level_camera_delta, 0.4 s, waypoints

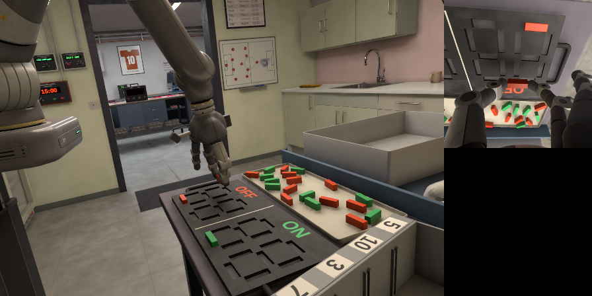R -37 259 746, 11 99 8, -38 -3 93, 40, tips 0 -33 176, 30 109 168, 0 30 179, -30 111 168. Camera 337, -3 24 97, 99 11 0

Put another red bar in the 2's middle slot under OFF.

R450520511500500501485t500505499i500500500m500494499r500500500
